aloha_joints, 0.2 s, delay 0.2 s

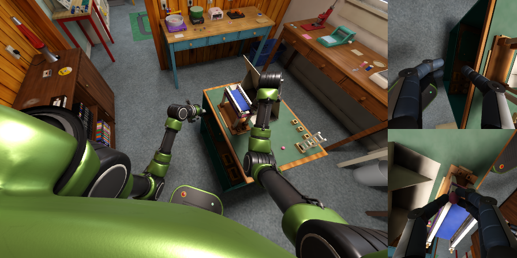R joints -9 31 93 -21 -90 -152, 671 -173 227, 0 0 -100, -90 43 0, 11, tips 0 -14 146, 12 14 147, -12 14 147. L joints -3 -2 118 30 -67 130, 556 142 141, 37 -3 -93, 61 -75 26, 34, tips 0 26 146, 12 -25 146, -12 -25 146. Torso joints 627. Base. Camera 97 20 835, 47 15 -87, 30 -96 0
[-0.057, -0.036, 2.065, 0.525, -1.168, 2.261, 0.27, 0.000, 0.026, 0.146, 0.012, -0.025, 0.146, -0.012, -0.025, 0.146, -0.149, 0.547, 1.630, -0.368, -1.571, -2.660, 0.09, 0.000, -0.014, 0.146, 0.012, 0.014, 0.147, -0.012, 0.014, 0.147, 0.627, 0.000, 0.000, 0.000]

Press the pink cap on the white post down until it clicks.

[-0.057, -0.036, 2.065, 0.526, -1.168, 2.261, 0.27, 0.000, 0.026, 0.146, 0.012, -0.024, 0.146, -0.012, -0.025, 0.146, -0.149, 0.547, 1.630, -0.368, -1.571, -2.660, 0.00, 0.000, -0.006, 0.143, 0.012, 0.007, 0.144, -0.012, 0.008, 0.145, 0.627, 0.000, 0.000, 0.000]
